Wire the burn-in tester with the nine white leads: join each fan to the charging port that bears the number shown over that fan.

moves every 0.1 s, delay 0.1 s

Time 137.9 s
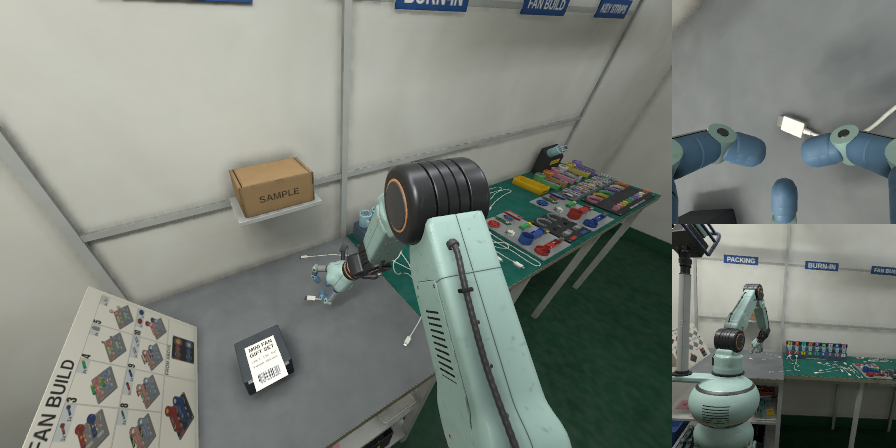C536 R489664391444578528569563464027t500478632i519511632m481511632e530543324

R509479496500498499500
R510477497499496499500
R507485499499494498500
R504496502499491496500
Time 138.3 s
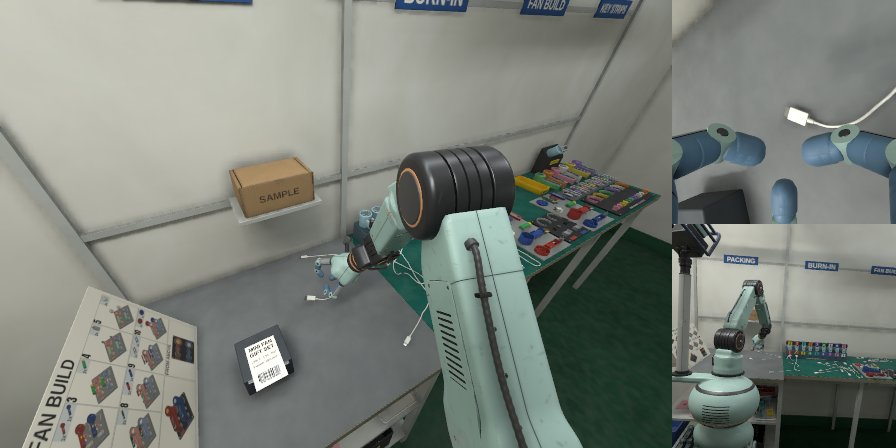C536 R493655390443578526571562467028t500478632i519511633m481511632e532537320

R504503505498488494500
R505509506498487494500
R502515506498490495500
R497518506499493495500
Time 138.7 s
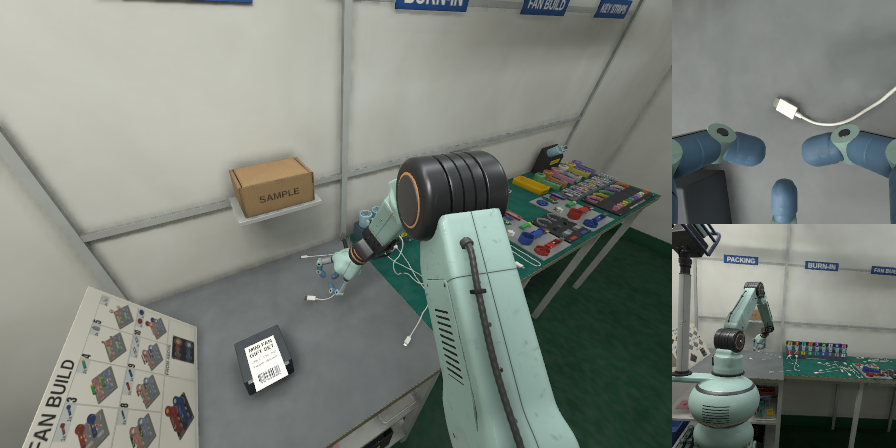C536 R495657391446583515580556478028t500478632i519511633m481511632e533540322

R494518504
R493515502500499499500
R496508501
R498502500
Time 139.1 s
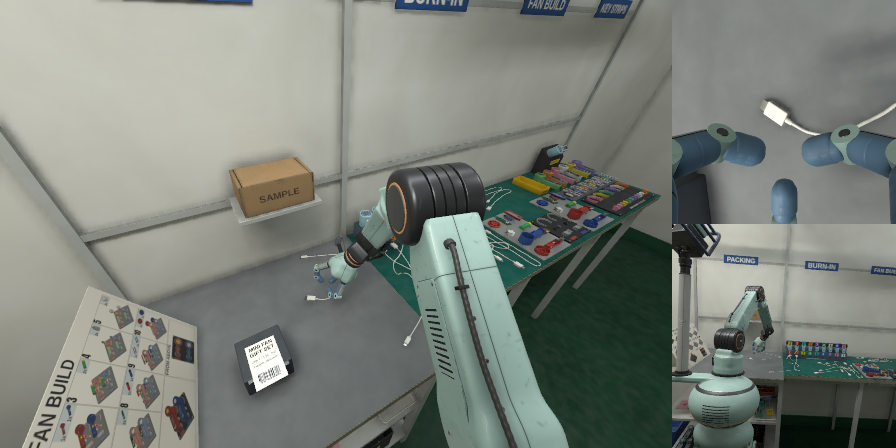C536 R493664393449585511583552482028t500478632i519511633m481511632e531545327

hold
hold
R497504500500499500500t500504500i497498500m503498500
R494509500500498500500t500506497i493496496m507496496
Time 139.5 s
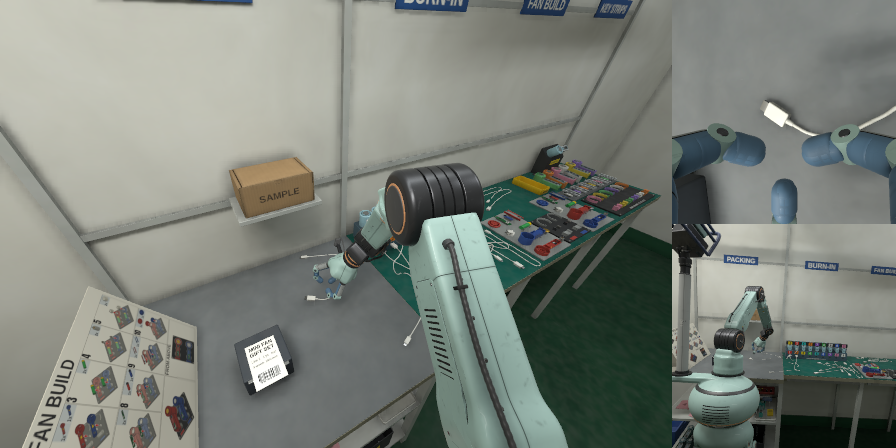C536 R492664393449585511583553482028t500478632i519511633m481511632e531546327

R491515500500497500500t500503500i497498500m503498500
R488519501500496500500t500506497i491495495m508495495
R485523501500496500500t500498501i501501501m499501501
R485525500500496500500t500504498i493496496m507496496
